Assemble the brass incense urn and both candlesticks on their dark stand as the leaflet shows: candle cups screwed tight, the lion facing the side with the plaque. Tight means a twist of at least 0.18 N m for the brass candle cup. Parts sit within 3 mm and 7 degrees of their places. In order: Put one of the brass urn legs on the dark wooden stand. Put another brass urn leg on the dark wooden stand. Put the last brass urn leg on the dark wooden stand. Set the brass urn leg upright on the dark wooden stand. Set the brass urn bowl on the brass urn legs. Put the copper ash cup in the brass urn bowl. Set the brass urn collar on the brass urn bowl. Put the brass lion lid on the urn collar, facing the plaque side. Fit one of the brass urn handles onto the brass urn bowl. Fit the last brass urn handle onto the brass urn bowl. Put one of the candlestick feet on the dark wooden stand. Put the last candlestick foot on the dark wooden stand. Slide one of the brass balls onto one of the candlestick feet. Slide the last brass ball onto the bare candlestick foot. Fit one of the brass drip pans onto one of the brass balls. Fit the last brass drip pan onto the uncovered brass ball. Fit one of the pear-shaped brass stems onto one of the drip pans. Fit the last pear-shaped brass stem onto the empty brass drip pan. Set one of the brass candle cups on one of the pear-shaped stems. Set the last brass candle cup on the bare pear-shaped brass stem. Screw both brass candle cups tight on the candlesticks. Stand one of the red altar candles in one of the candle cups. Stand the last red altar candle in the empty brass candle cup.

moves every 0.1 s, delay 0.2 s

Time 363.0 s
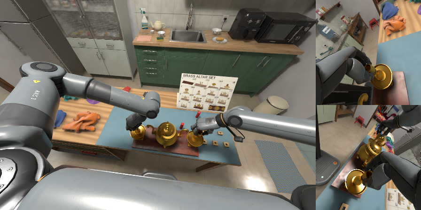C553 R557640307501600501404501527023t516525624i525564624m506566625r487542557e627541246 L468641318499600498595501532023t517472623i526431625m506434624r486458556e416552314

L498500500500500500500
hold
hold
R499500500500501500500t501507499i500498500m500496499r500501500 Lt500494499i500502499m500503499
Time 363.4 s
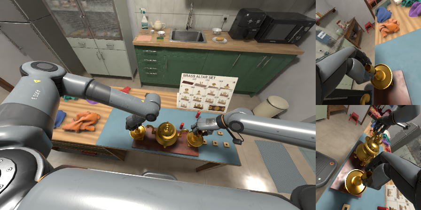C553 R557640307500600501404500528023t516525624i525564624m506565625r487542557e626541246 L467641317499600498595501530023t517472623i526431625m506434624r486458556e416552314

R499500500500498500500t500501500i500499500m500499500r500501500 L499500500501497500500t500499500i500501500m500501500
R500501500500484499500t500499500i500501500m500501500r500499500 L499500500501484501500t500501500i500499500m500499500
R501501501500469499500t500499500i500502500m500502500r500499500e496506522 L498501501500469501500t500501500i500498500m500498500
R501500501499460500500t500498500i500502500m500502500 L498501502500459500500t500501499i500497500m500497500
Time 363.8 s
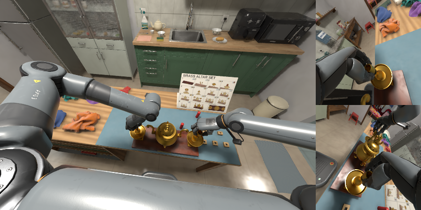C553 R557640308501600501402501519025t517524624i525565625m506566625r486542557e626542248 L468641318499600498592502540026t517474624i526431625m506434625r486458556e416552314

R500499501499453501500t500497500i500502500m500503500 L498501502501452500500t500500499i500497500m500497500
R500499500499448500500t500493500i501508500m500508500r500499503 L497500500501448500500t501506500i501493500m500493500r500501503e481501489
R500499500499447500500t500495499i501510499m500508499r500499505 L497500500500447500500t500507500i500496500m500493500r500502506
R500499500499447500500t500497500i501507500r500499505 L498500500500447500500t500507500r500502508
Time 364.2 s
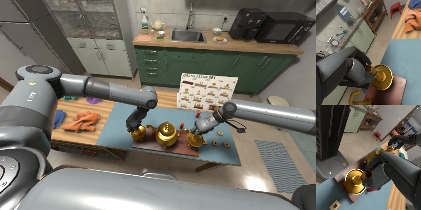C553 R558640307500600501407500462031t517521624i525568625m506569625r487542557e623547260 L467641318499600498555502584032t517477623i526427625m506430625r486458556e410554310

R500500500499447499500r500499506e480511536 L499500500500446501500t500502500e471494480
R500500501500446499500r500500505 L499500500500446501500r500500504
R500500501500446499500i500499500 L499500500500447500500t500499500
R500500499500447499500e480503525 L499500500501446500500r500500502e469487471
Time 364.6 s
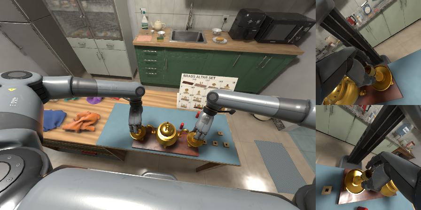C553 R558640308499600501462501407043t517517624i526577625m506576624r487540564e615553275 L467641318498600498478502598043t517483623i526424625m506424625r487460564e399552302

R499499499500447499500 L500500500501446500500
R500499500500448499500t500505500i500495500m500496500 L500500500500447500500t500496500i500504500m500505500
R500500500500451499500t500506500 L499501499500450500500t500495500i500505500
R500500500500456499500i499495500m500495500e492496509 L499500500501456500500m500505500
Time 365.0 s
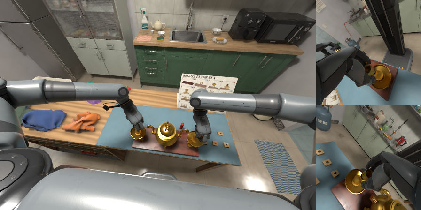C553 R558640308499600501540501408042t517517624i526576625m506576624r487541566e609554284 L468642318499600497415500553042t517483623i526424625m506424625r487460567e387547289

R500500500500472499500t500505500i499495500m500495500 L500499500501472499500t500496500i500505500m500505500
Rt500505500i499495500m500496500 Lt500497500i500505500m500501500
R500500500t500505500i499494500m500495500 Lt500496500i500505500
Rt500505500i500499500m500495500 Lt500496500i500499500m500499500
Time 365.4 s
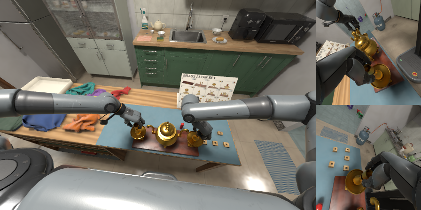C553 R558640309500600500580500440027t517525624i525568625m506569624r487541566e606553287 L467641318500600497400500504030t517477623i526431625m506430625r487460567e382543282

Rt500501499i500498499m500500499 L500500500t500496500i500499500m500499500
Rt501506498i500496499m500499499 Lt500496500
Rt501509498i500494499m500497499r500500497 Lt500496500
Lt500498499i500503499m500503499
